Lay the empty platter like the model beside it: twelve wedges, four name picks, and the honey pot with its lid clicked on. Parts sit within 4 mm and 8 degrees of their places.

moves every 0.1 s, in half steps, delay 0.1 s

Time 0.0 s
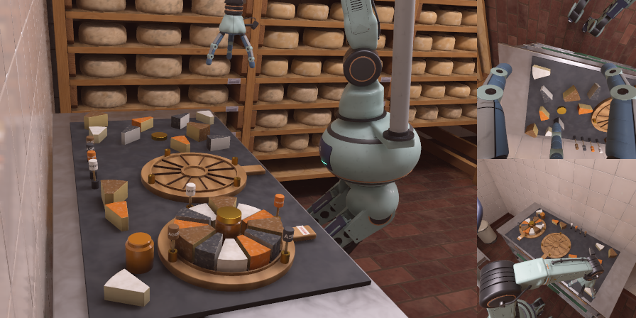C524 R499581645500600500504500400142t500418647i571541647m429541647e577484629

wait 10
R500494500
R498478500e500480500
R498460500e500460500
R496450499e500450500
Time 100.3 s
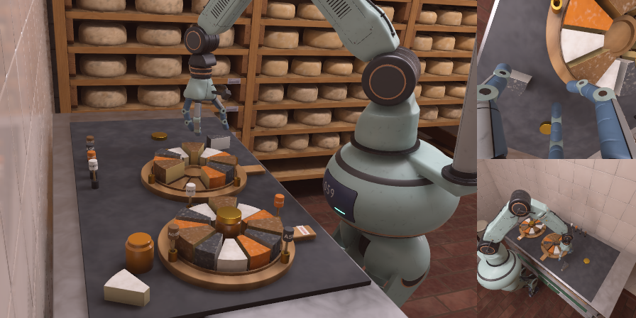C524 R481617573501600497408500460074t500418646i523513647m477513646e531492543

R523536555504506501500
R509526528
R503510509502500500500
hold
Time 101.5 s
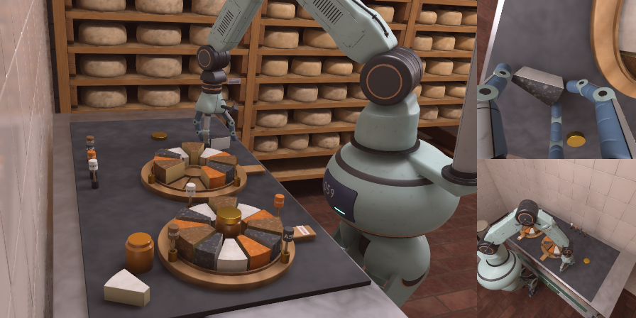C524 R487631587500600500406500465074t500418646i523513647m477513646e527500553

hold
Rt500507501i495497500m504498501
hold
Rt500507501i495497500m505497501
Rt500507500m504497499
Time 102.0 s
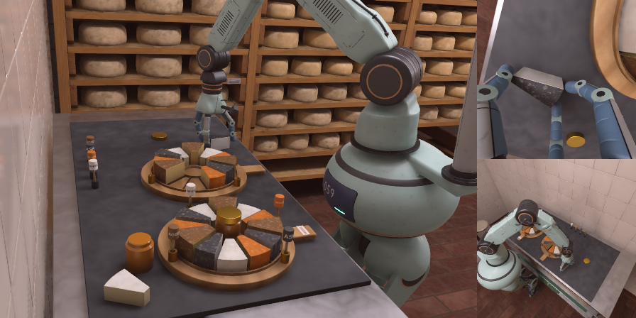C524 R487631587500600500406500465067t500423646i520512647m479512647e528500553

Rt500507500i497498499m503498499
Rt500507500i496497499m504498499
Rt500507500i495496498m505496498
Rt500505501i494495498m507495498
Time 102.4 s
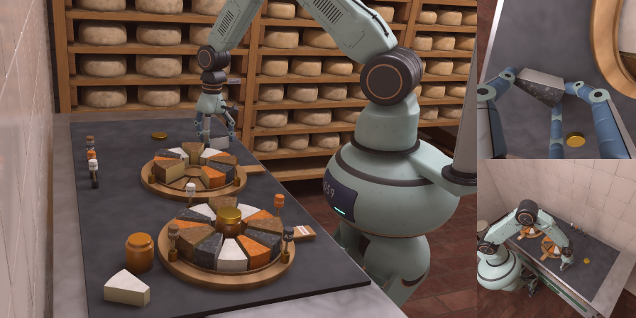C524 R487631587500600500406500465060t500429646i518511647m482511647e528500553

Rt500503502i493494497m507494497
Ri493493496m507493496
Rt500505503m506493496
hold
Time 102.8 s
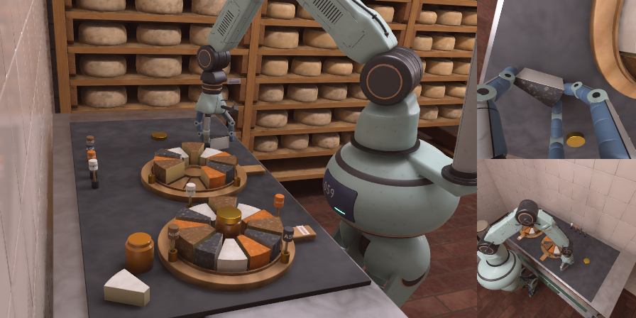C524 R487631587500600500406500465056t500428646i515509647m485509647e528500553

R500494500
R498468498500498500500
R497440491500494500500
R492422464500486498500
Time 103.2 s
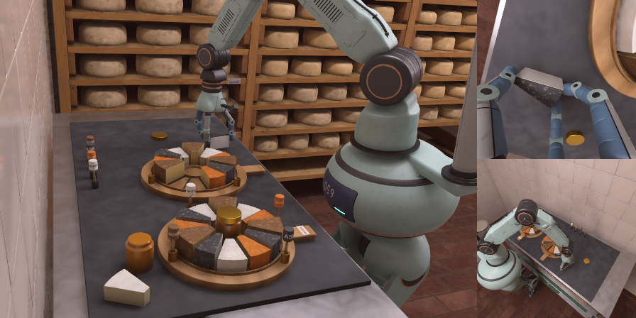C524 R487628587500600500406500465056t500427647i515509646m485509646e529498552

R486420432500478498500
R478442407500472500500
R474470392500468500500
R472484383500464500500
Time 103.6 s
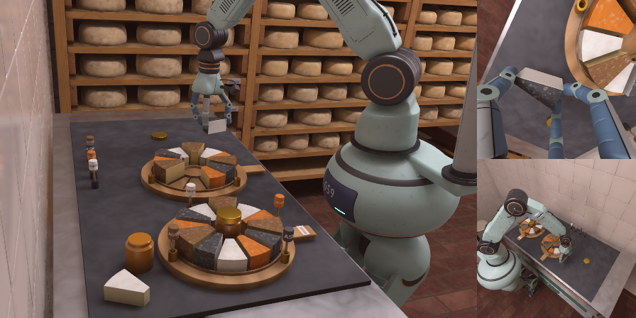C524 R484613573500600500413500451056t500427647i515508646m485509646e534488541

R472486381498462500500
R473486379498462500500
R474488382498460500500
R474488382498462500500
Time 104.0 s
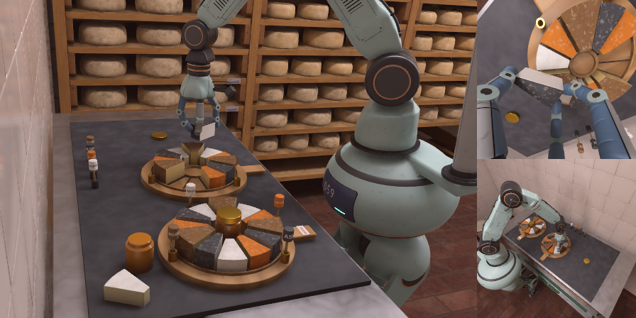C524 R478609547500600501430500428056t500427647i515508646m485509646e535485528

R472488381498464500500
R472490381498468500500
R474496386498472500500
R482524420500482500500
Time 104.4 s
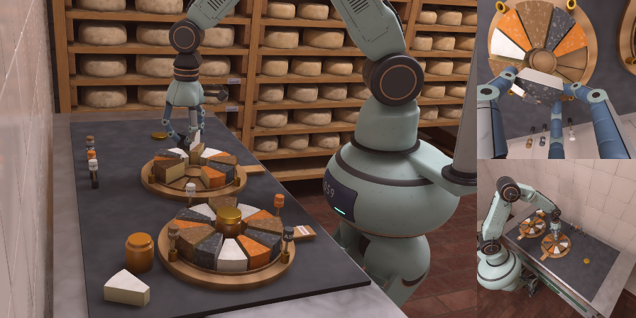C524 R473607521500600500452501412056t500427647i515508646m485509646e534484516

R490546454500490500500
R495534481
R499512496
R502500500498500502500
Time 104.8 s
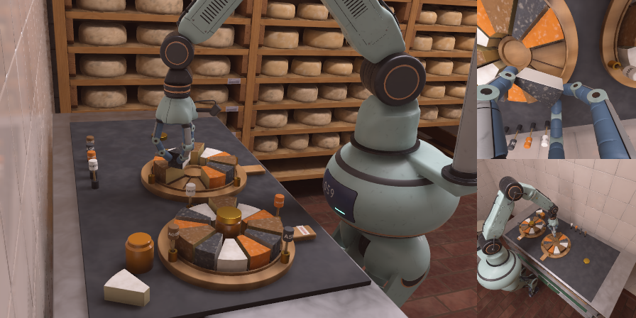C524 R470613508501600501461501408056t500427647i515508646m485509646e530489511

hold
hold
R500528500502498502500
R500554498
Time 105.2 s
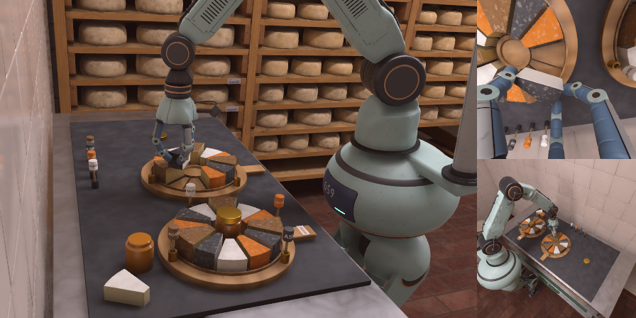C524 R470613508500600500461500408056t500427647i515508646m485509646e530488511

R500558498502498502500
R500548500
R502530502
R501512504
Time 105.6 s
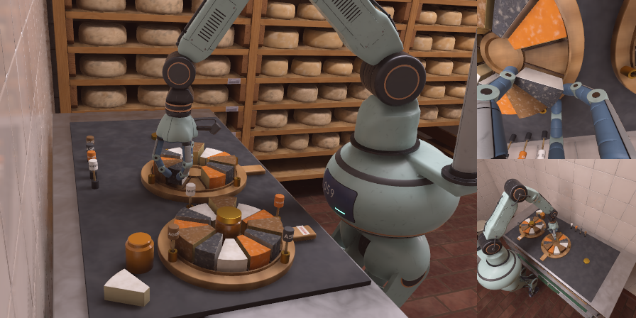C524 R470625508499600501463500407056t500427647i515508646m485509646e524494510

R504504503
hold
R500500500
hold
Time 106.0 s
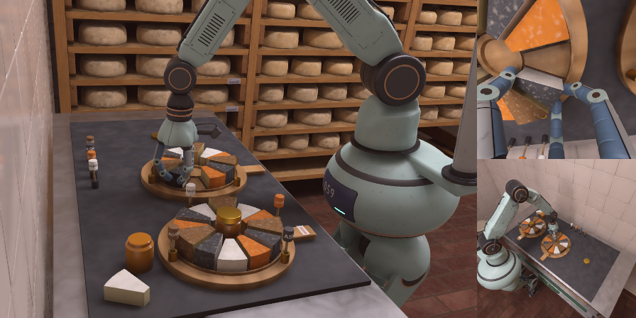C524 R471626509498600501463500407056t500427647i515508646m485509646e523495510

Rt500493498i504502499m496502499
Rt500496499
Rt500496499i504502499m496502499
Rt500498500i505503500m495503500
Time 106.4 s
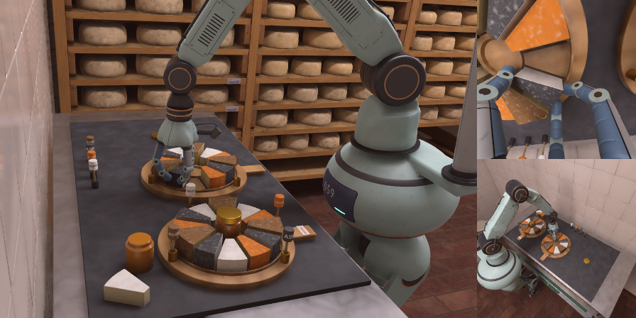C524 R471626509498600501463500407061t500423646i517510645m483510645e523495510

Ri506503501m495503501
Rt500498500i504503502
Rt500497500
Rt500497500m499501501
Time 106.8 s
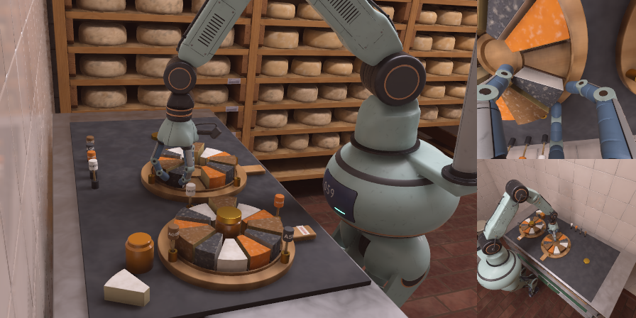C524 R471626509498600501463500407071t500421646i522513646m478513646e523495510

hold
hold
R498468498500502500500
R497434491500506500500
R494418462500518500500
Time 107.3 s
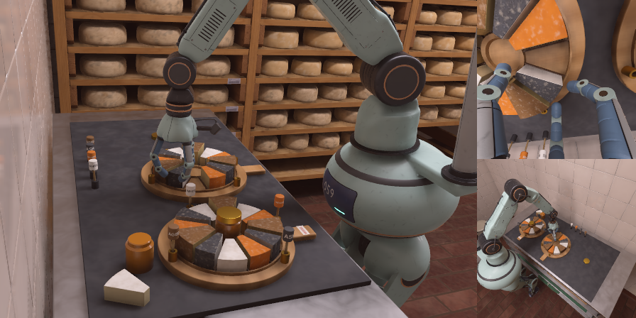C524 R470621508498600501461500408075t500418646i523514647m477513646e525493510

R486420430500534500500
R479450401500546500500
R476482382498554498500
R475500376498560500500
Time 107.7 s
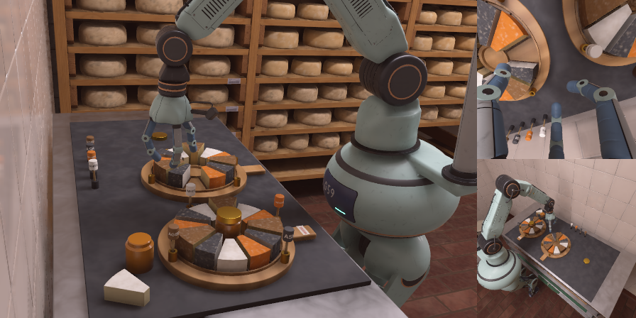C524 R468608491498600501438500422075t500418646i523514647m477514646e532488505

R476504372498566500500
R476504372498568500500
R476504374498570502500
R476504372498572502500
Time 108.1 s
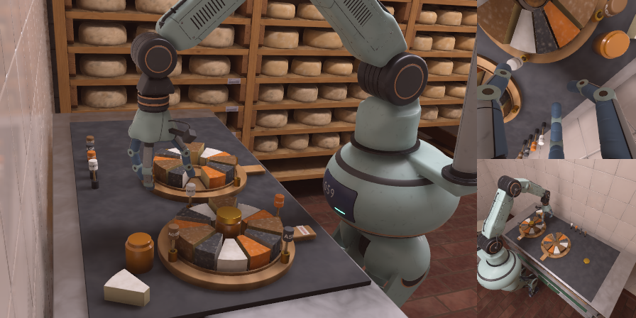C524 R463608463500600501408500461075t500418646i523514647m477514646e528495492

R476504372498570502500
R475506376498564500500
R475508376498562500500
R476524382498556502500
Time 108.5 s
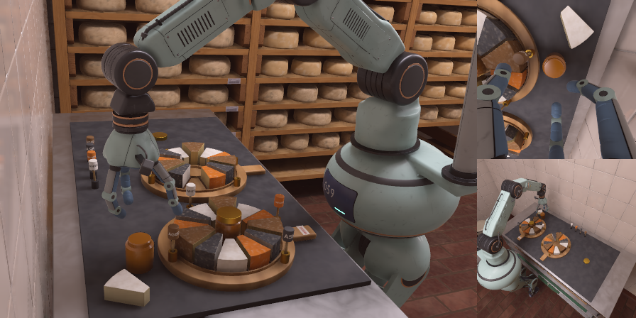C524 R458609435501600501401501511075t500418646i523514647m477514646e524508478

R480544393498548502500
R488564431500532502500
R492572466500520502500
R495546491
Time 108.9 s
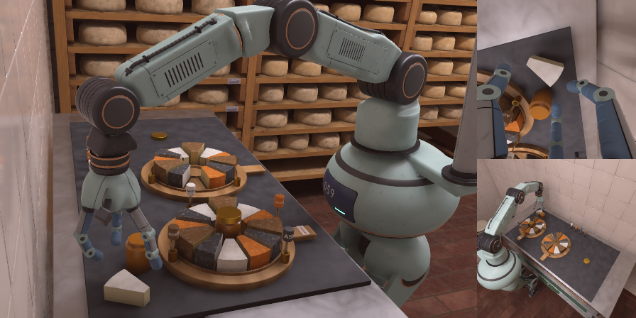C524 R454619415500600501409500541075t500418646i523514647m477514646e520529465

R498516500498502500500
hold
hold
R502522500498500502500
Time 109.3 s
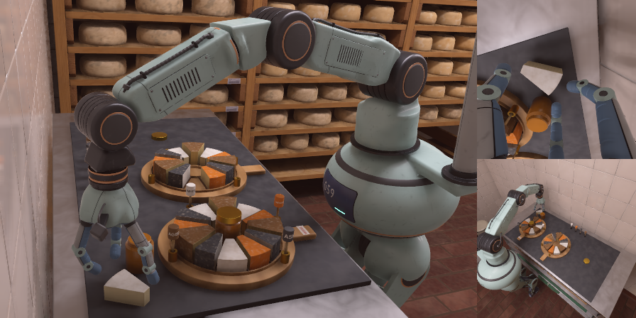C524 R454623415501600500410500544075t500418646i523514647m477514646e519534464

R506542501
R506544501
R502534500
R500520500
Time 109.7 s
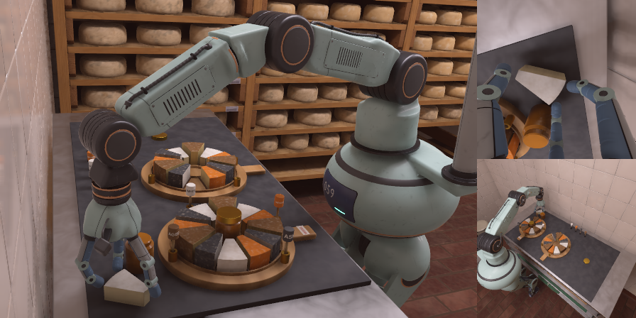C524 R455631415500600499410500544075t500418646i523514647m477514646e519536464

hold
hold
Rt500504500i495497500m505497500
hold
Rt500505500
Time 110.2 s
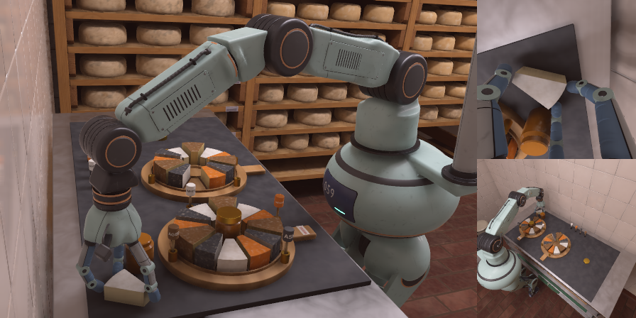C524 R455632415500600499410500544070t500420646i521513647m479512647e518537464

Rt500507500
Rt500508501
Rt500508500
Rt500509500i500499500m501499500
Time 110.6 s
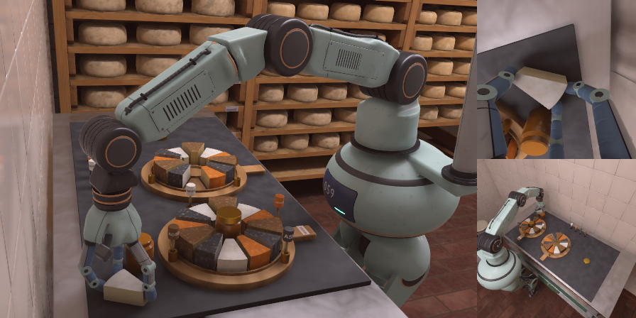C524 R455632415500600499410500544062t500427646i518511647m481511647e518537464

Rt500510500i499497499m501498500
Rt500511501i499496499m502496500
Ri499494499m502494500
Rt500508502i499492498m502493498
Rt500506503i498491497m502492497
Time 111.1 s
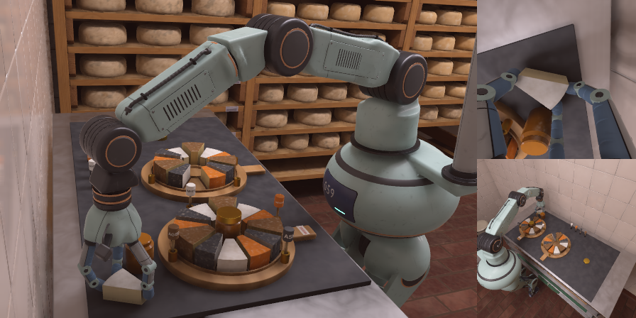C524 R455632415500600499410500544059t500432646i518512647m482512648e518537464

R500496500
R500468500500496500500
R500436502500490500500
R504410513500476500500
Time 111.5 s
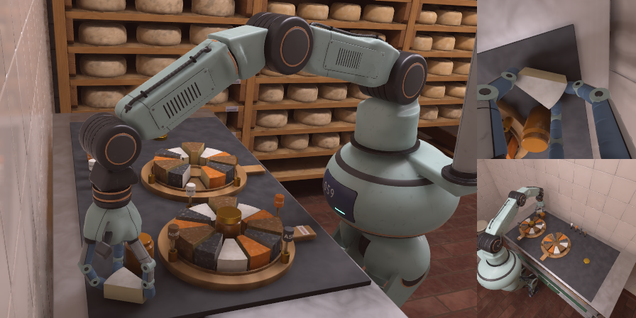C524 R455630415500600499410500543058t500430647i519509646m482510646e519535464

R509396528500460500500
R518410560500448500500
R527438590500440500500
R534464608500434498500
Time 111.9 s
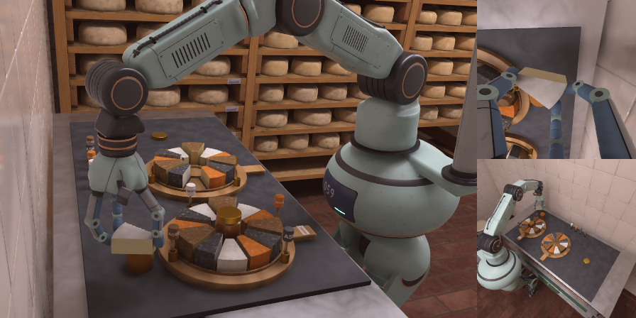C524 R457610422499600499401499516058t500430647i519509646m482510646e523517470

R536484616502428498500
R538492618502424498500
R536494616500422498500
R536494616500422498500
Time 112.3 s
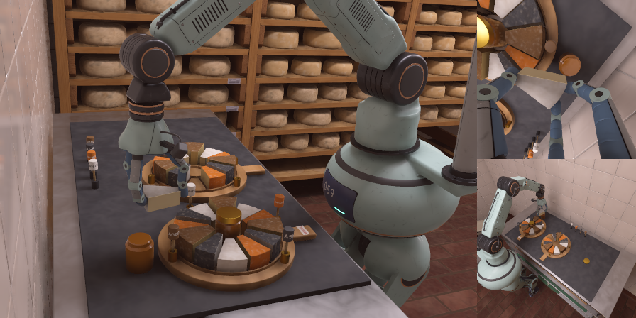C524 R464605447499600499407499463058t500430647i519509646m482510646e529498484

R536494616502422500500
R536494616502422500500
R536496616502426498500
R538494618502428498500
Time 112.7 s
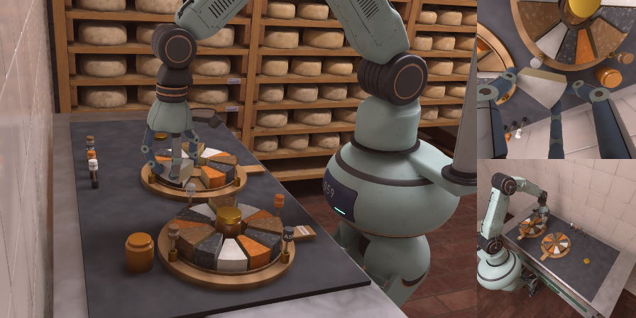C524 R472604472499600499443498418058t500430647i519509646m482510646e535487496

R537498614502434498500
R535516612502440500500
R530538597502450500500
R519558566502464498500
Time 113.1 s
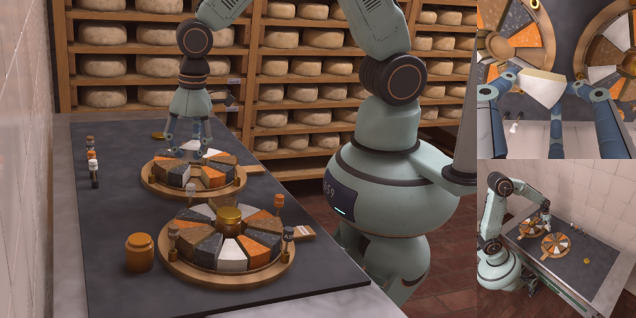C524 R480605498499600499490499401058t500430647i519509646m482510646e540481507

R509564530502480498500
R503542509502490500500
R500514500
R502502500500500500500
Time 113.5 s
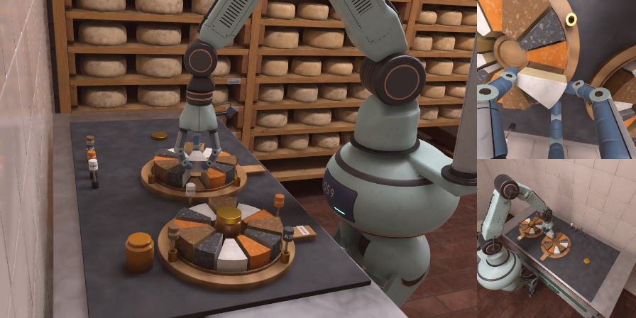C524 R483616507500600500509500400058t500430647i519509646m482510646e534485510

hold
hold
R498524498
R498548498502502500500
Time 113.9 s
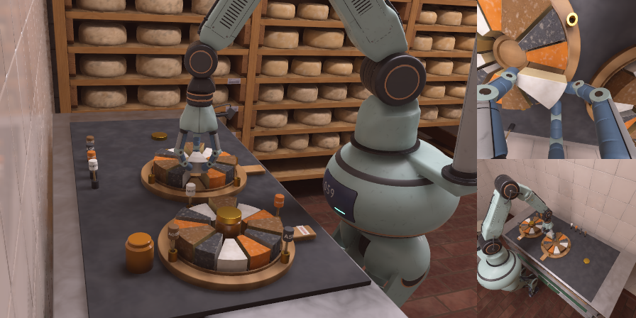C524 R483617507500600500509500400058t500430647i519509646m482510646e534485510

R498552500
R498544500500502500500
R500528502
R499512504
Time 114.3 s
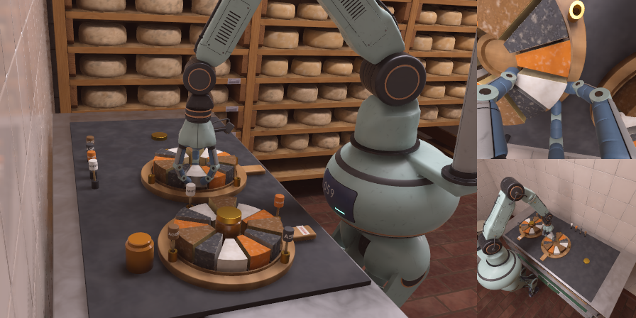C524 R482627507500600500508500400058t500430647i519509646m482510646e527491509

hold
hold
hold
Rt500500501i504502499m496503499
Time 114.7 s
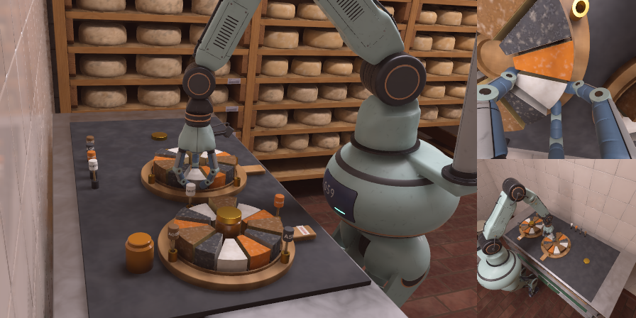C524 R482628507500600500508500400058t500430647i519509646m482509646e526492509

Rt500502502m496502499
Rt500504503i504502499m496502499
Rt500504503i505502500m494502500
Rt500500501i506502500m493502501
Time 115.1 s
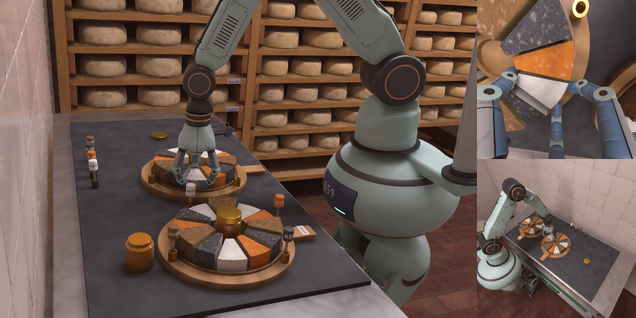C524 R482628507500600500508500400065t500429649i522512645m479512645e526492509

Rt500494499i506502501m493501502
Rt500487496i503500502m498500502
Rt500486495i498499501m503499501
Rt500493497i496499500m505499499
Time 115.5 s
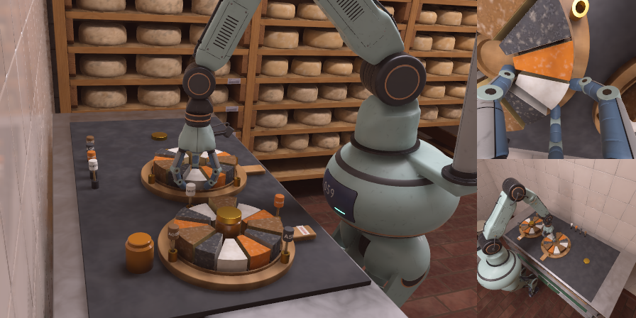C524 R482628507500600500508500400079t500420647i528514647m472514647e526492509

Rt500500499i496499499
Rt500503501i497500500
Rm501500500
R500496500
R496470499
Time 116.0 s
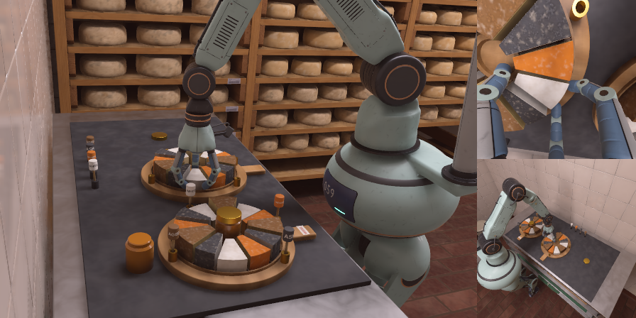C524 R482628507500600500508500400075t500418646i524513647m477513646e526492509

R484442501
R444436504500498500500
R405450508
R381464507500496500500
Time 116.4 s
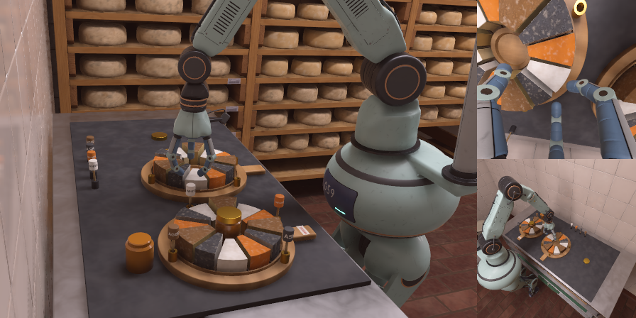C524 R477618508500600500508500400074t500418646i523513647m477513646e530488510

R375470508500496500500
R375470508500496500500
R377470509
R375472508500498502500
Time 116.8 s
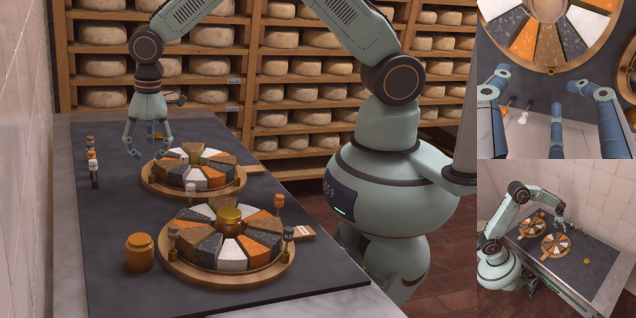C524 R450611509501600500511500401074t500418646i523513647m477513647e520499511

R377476509500496502500
R401496507
R434518505
R465518502
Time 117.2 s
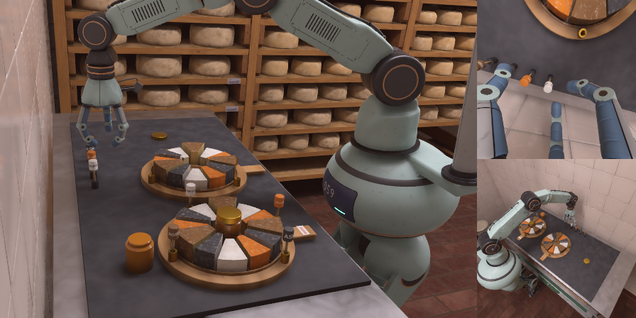C524 R426606510502600500513500401074t500418646i523513647m477513647e507519513

hold
hold
hold
hold
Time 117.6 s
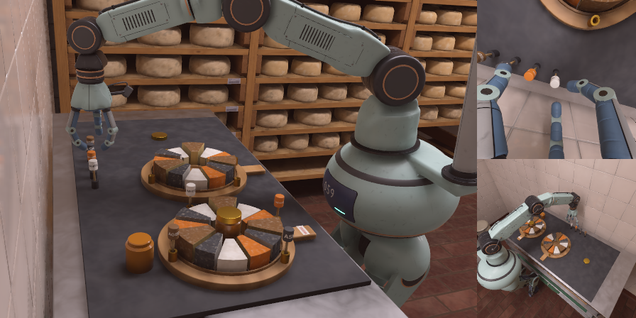C524 R421609511501600500513500401074t500418646i523513647m477513647e504525513

B500497500
B500491500
B500484500
B500479500
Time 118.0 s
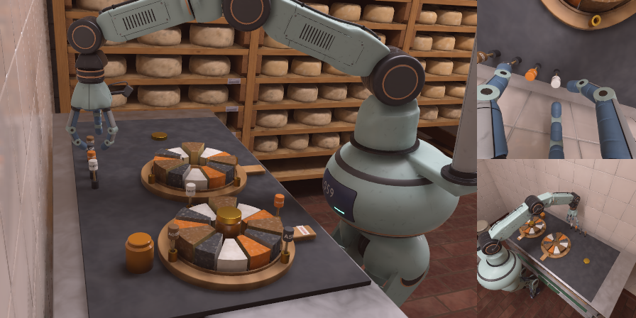C524 R421609512500600500513500401074t500418646i523513647m477513647e504525515

B500474500
B500470500
B500467501
B500466501
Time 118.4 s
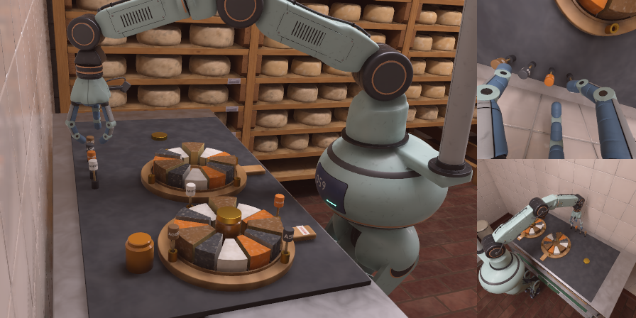C524 R417609522500600500513500401074t500418646i523513647m477513647e500525525

B501466500
B501467500
B500468500
B500471500
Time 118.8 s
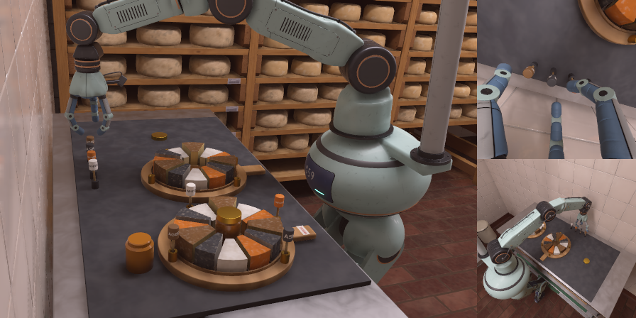C524 R412609536500600500513500401074t500418646i523513647m477513647e495525539

B500475500
B500481500
B500487500
B500493500
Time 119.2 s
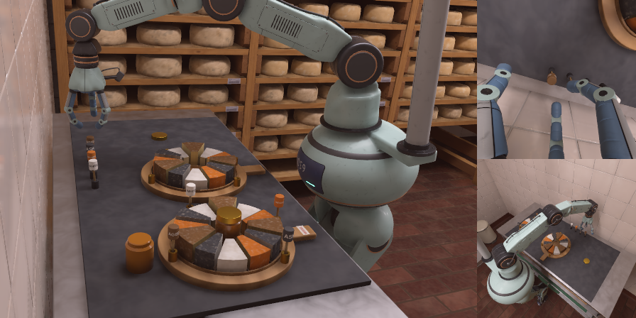C524 R408609547500600500513500401074t500418646i523513647m477513647e491525550

hold
hold
R500518498t500502500
R500534500
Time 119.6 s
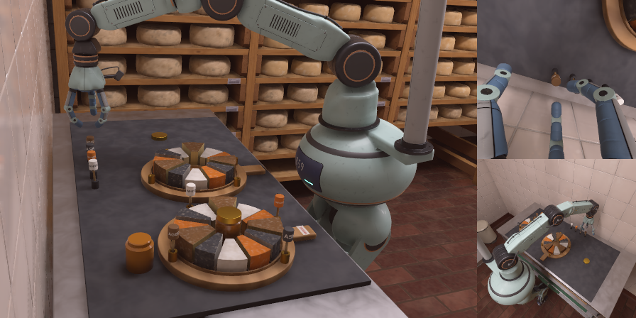C524 R407609548500600500513500401074t500418646i523513647m477513647e491525551

R500526500t500501500
R500508500
hold
hold
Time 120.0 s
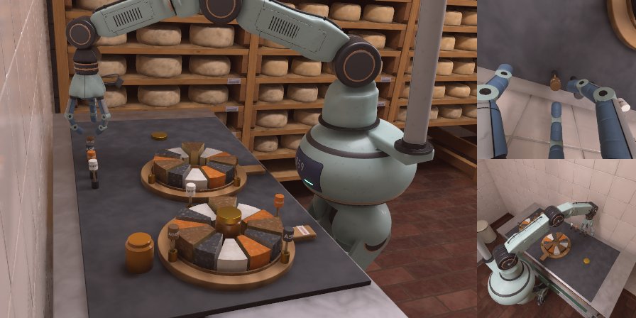C524 R407613548500600500513500401073t500420646i523513647m477513647e490527551

hold
hold
R500500502
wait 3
Rt500518503i497498500m503498500
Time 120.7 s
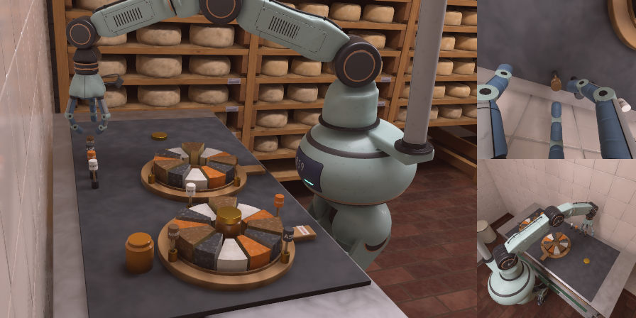C524 R407613549500600500513500401073t500420646i523513647m477513647e490527551

Rt500532505
Rt500532504
Rt500532499
Rt500529496i499500500
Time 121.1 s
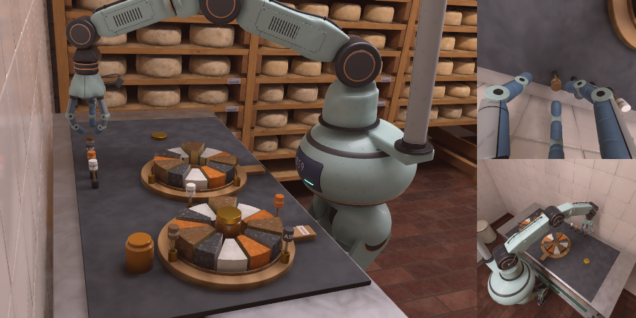C524 R407613549500600500513500401047t500452651i520511647m480511646e490527551

hold
hold
hold
hold
